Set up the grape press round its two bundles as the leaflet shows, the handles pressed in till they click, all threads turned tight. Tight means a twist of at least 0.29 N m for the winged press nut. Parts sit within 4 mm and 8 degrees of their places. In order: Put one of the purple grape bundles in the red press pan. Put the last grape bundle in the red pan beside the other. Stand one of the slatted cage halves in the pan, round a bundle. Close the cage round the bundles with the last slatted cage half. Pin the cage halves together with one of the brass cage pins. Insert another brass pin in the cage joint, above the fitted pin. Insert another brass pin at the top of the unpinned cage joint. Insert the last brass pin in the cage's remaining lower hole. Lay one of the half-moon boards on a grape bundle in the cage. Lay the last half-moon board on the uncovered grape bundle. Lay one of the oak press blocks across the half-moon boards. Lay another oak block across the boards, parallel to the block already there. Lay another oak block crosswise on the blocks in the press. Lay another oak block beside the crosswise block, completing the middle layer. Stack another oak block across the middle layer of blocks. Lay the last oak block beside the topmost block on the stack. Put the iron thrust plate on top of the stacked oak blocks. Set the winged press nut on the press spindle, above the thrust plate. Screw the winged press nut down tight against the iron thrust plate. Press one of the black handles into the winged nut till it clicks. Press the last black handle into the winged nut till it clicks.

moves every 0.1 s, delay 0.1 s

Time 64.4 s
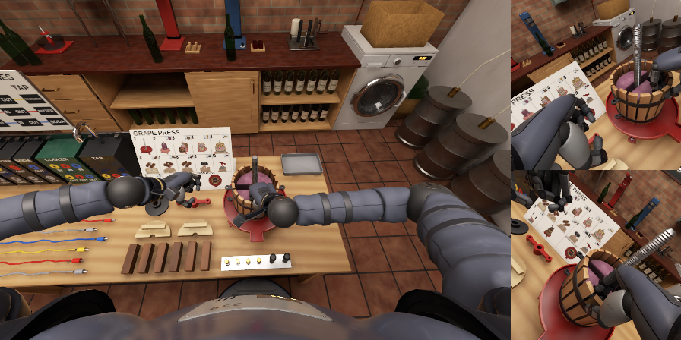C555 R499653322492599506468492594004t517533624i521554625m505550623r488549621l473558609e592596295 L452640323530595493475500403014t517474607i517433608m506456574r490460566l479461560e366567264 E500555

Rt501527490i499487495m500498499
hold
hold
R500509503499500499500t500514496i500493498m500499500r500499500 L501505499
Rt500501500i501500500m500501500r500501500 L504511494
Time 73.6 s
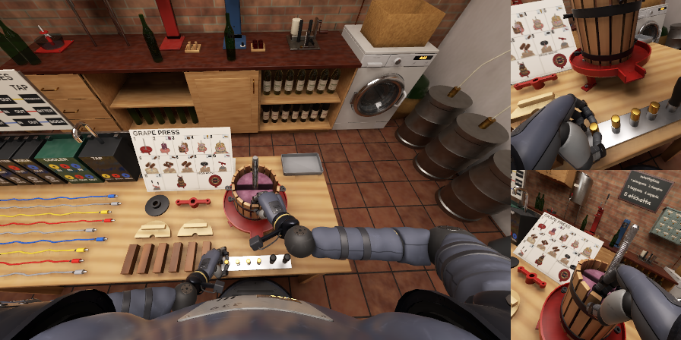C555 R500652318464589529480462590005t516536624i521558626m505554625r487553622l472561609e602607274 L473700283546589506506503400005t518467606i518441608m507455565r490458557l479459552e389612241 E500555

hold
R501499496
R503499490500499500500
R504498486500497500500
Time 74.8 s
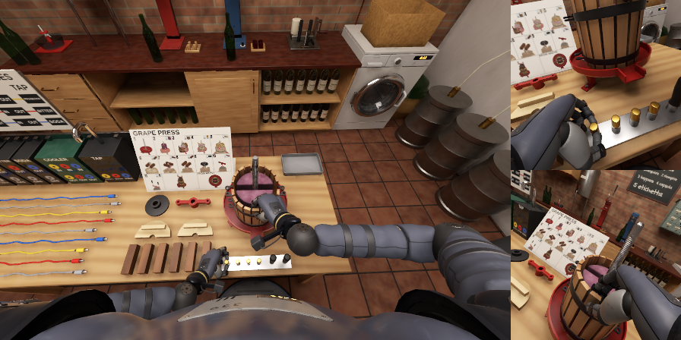C555 R500652314466592520476471592005t516536625i523558626m504554625r488552622l473560609e603605275 L474700283546589506506503400005t518467606i518441608m507455565r490458557l479459552e389612241 E500555

hold
R500500502
R500500504500499499500
R500500507
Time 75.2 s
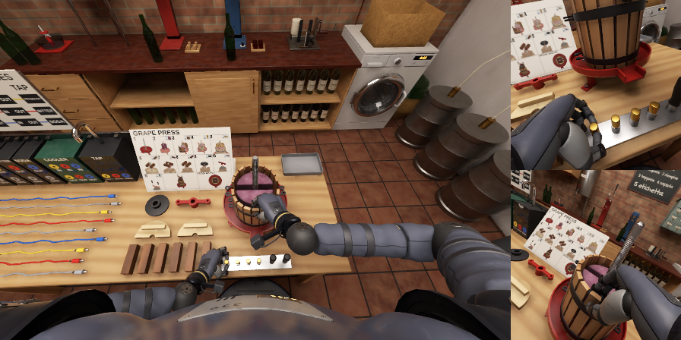C555 R500652315466592520475471593005t516536625i523558626m504554625r488552622l473560609e603605275 L473700283546589506506503400005t518467606i518441608m507455565r490458557l479459552e389612241 E500555

R499500508t498526489i497484494m500497499r501494497l501499500
R499500509
R500500508e499496506
R500500507
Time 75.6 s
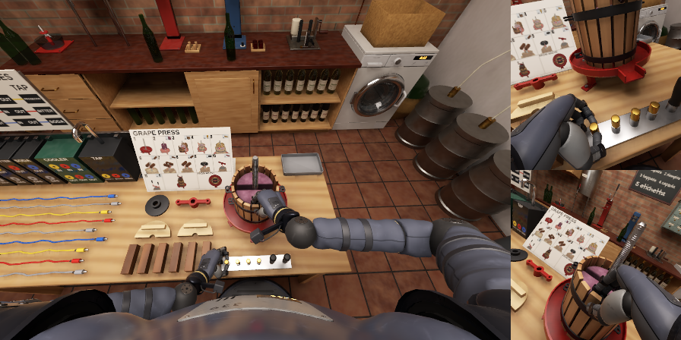C555 R500652318467592519474471592005t516536624i520558626m504554625r488552622l474560609e603604277 L474700283546589506506503400005t518467606i518441608m507455565r490458557l479459552e389612241 E500555

R500500507
hold
hold
hold
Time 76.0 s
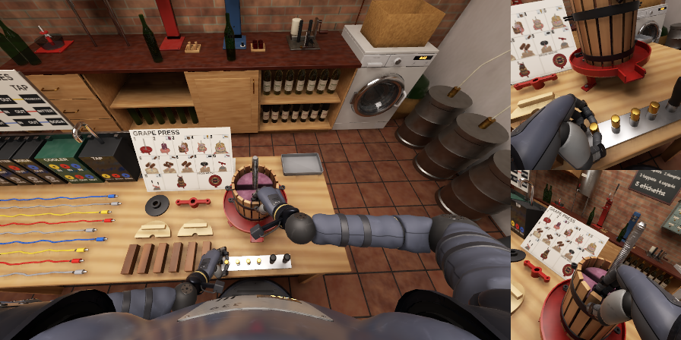C555 R500652320467592519474471592005t515536624i520558626m504554625r488552622l474560609e602603279 L473700283546589506506503400005t518467606i518441608m507455565r490458557l479459552e389613241 E500555

R499501501501500500500
R498501500
R498501500501499500500
hold
hold
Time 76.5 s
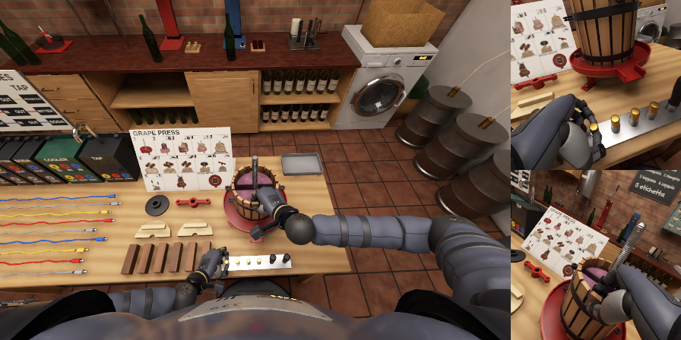C555 R499652320466592520474470592005t515536624i520558626m504554625r488552622l474559609e602603279 L473700284546589506506503400005t518467606i518441608m507455565r490458557l479459552e389613241 E500555

L500494500
L500486500e493494504
L499474501e488489505
L499465502e485485505
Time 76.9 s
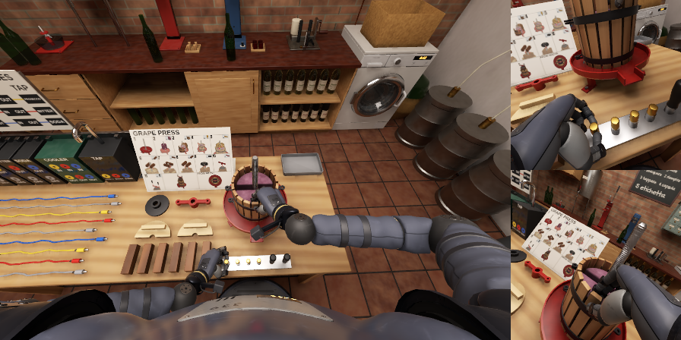C555 R499652320466592520474470592005t515536624i520558626m504554625r488552622l474559609e602603279 L473697283546589506506503400005t518467606i518441608m507455565r490458557l479459552e388611242 E500555

L498465509
L495471520500501500500
L492480534500502500500
Rt498525489i500483493m500497499l499500500 L490487545499503500500
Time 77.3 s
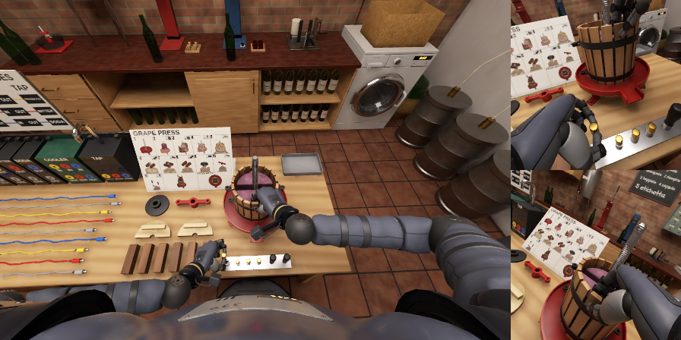C555 R499652320466592520474470592005t515536624i520558626m504554625r488552622l474559609e602603279 L472683288545589506506503400005t518467606i518441608m507455565r490458557l479459552e382605245 E500555

L488491550499504499500e494485530
L488491552499503499500
L490490552499503500500
L494489551499503500500
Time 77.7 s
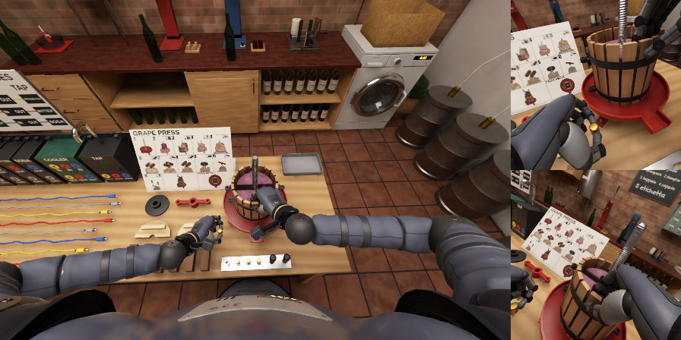C555 R499652320466592520474470592005t515536624i521558626m504553625r488552622l473560609e602603279 L468679308546589502501502400005t518467606i518441608m507455565r490458557l479459552e379599257 E500555

L500488551500503500500e507488535
L507489550500502500500e511489538
L513495542500502500500
L516502532
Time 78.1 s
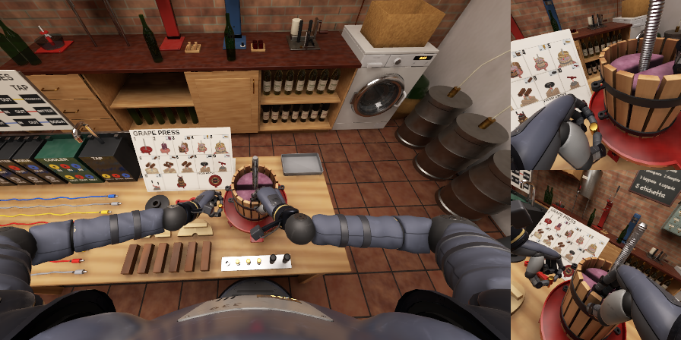C555 R499652320466592520474470592005t515536624i521558626m504553625r488552622l473560609e602603279 L468674330546589500497502400005t518467606i518441608m507455565r490458557l479459552e382594272 E500555

L514505520
L511506510
L505504503500500500500
hold
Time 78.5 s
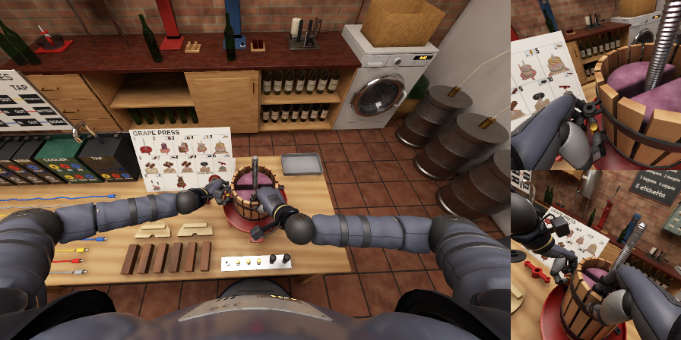C555 R499652320466592520474470592005t515536624i521558626m504553625r488552622l473560609e602603279 L474675340546589499495501400005t518467606i518441608m507455565r490458557l479459552e389596280 E500555

hold
Rt497525490i499484494m500498500r501494497 L500500500
L500501501
L500503501
L499506500
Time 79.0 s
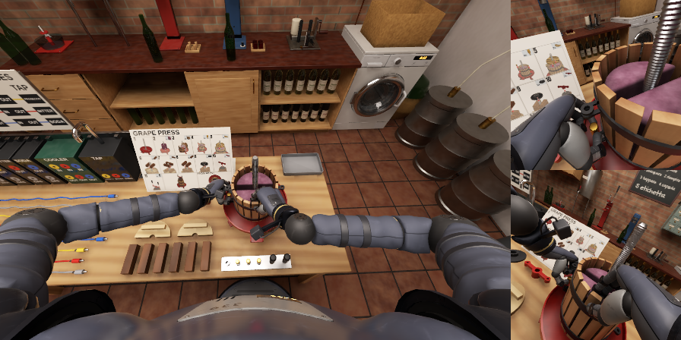C555 R499652320466592520474470592005t515536624i521558626m504554626r488552622l473560609e602603279 L474676340546589499495501400005t518467607i518441608m507455565r490458557l479459552e390596280 E500555

L499507500
L500508500
L500508500
L500508500t501499500r500499500
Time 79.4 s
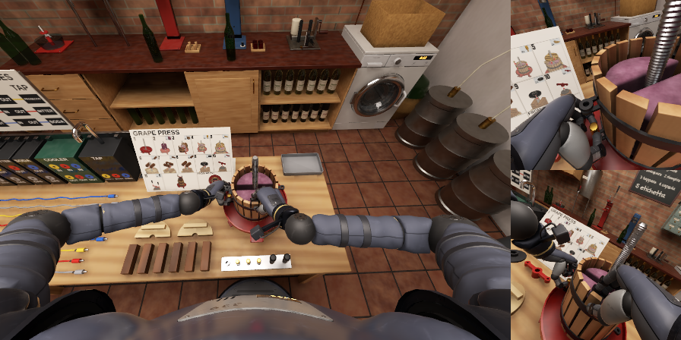C555 R499652320466592520474470592005t515536625i521558626m504554626r488552622l473560609e602603279 L474679340546589499495501400005t518467607i518441608m507455565r490458557l479459552e391598279 E500555

L500508500t500499500i500502499r500499500
L500508500t500501500i500499500r500501500
L500505500t500502500i500497500r500501500
Lt500504501i500496500
